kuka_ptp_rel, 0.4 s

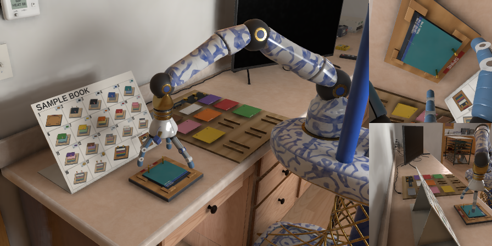R joints -43 53 20 68 -18 62 63, 402 475 841, 0 0 -100, 100 1 0, 142, tips 0 -112 126, 70 40 147, -69 40 147. Torso joints 479. Base. Camera -312 1235 1492, 57 -69 -45, -77 -64 1

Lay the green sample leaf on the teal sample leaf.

PTP_REL {A1 -0.53, A2 -0.02, A3 -0.32, A4 -0.21, A5 -0.29, A6 0.28, A7 0.42}
